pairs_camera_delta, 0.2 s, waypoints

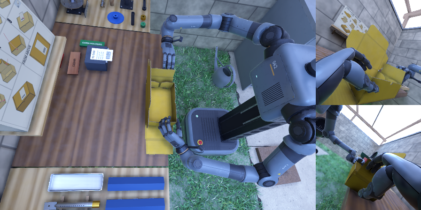R 59 -208 954, -12 90 41, 12 43 -90, 62, tips 17 8 124, 27 86 125, 6 86 125, -16 86 121. L 69 76 863, -8 -87 49, 79 24 56, 47, tips 17 -7 126, 25 -68 123, 6 -75 124, -16 -82 121. Base. Camera 1636, 16 -38 -91

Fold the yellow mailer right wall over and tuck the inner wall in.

R: position x=-8 y=+12 z=-7 rotation rx=-1.1 ry=-0.4 rz=-0.6 grip=-1 thumb thumb_x=+0 thumb_y=+0 thumb_z=+0 index index_x=+0 index_y=+0 index_z=+0 middle middle_x=+0 middle_y=+0 middle_z=+0 ring ring_x=+0 ring_y=+1 ring_z=+0 | L: position x=-2 y=+1 z=+3 rotation rx=+0.5 ry=+1.1 rz=-1.3 grip=+5 thumb thumb_x=+0 thumb_y=+2 thumb_z=+0 index index_x=+2 index_y=-13 index_z=+2 middle middle_x=+0 middle_y=-9 middle_z=+2 ring ring_x=+0 ring_y=-2 ring_z=+1 | base forward=+0 left=+0 turn_left=+0.0
